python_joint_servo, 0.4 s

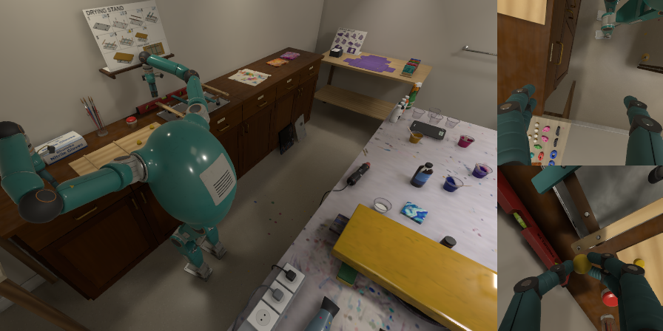R joints 113 78 -67 70 96 -105 -125, 581 -399 292, 6 -1 -100, -81 58 -6, 17, tips 0 -17 143, 12 18 145, -12 18 145. L joints 97 132 -46 122 -53 104 -155, 276 424 343, 1 0 -100, -100 0 -1, 126, tips 0 75 145, 12 -74 146, -12 -74 147. Torso joints 409. Base. Camera -685 609 1007, 35 -65 -67, -88 -48 0
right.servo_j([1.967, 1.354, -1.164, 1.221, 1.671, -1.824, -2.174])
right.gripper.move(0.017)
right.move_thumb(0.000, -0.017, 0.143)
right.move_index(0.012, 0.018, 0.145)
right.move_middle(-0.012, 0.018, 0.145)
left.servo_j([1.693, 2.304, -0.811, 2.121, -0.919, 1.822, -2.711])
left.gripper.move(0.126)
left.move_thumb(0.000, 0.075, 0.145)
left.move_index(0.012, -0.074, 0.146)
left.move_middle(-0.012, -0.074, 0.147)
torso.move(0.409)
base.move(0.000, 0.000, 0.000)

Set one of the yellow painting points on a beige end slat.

right.servo_j([1.965, 1.362, -1.162, 1.199, 1.657, -1.823, -2.194])
right.gripper.move(0.003)
right.move_thumb(0.000, 0.004, 0.133)
right.move_index(0.012, 0.000, 0.139)
right.move_middle(-0.012, 0.001, 0.139)
left.servo_j([1.693, 2.304, -0.810, 2.122, -0.919, 1.823, -2.710])
left.move_index(0.012, -0.074, 0.147)
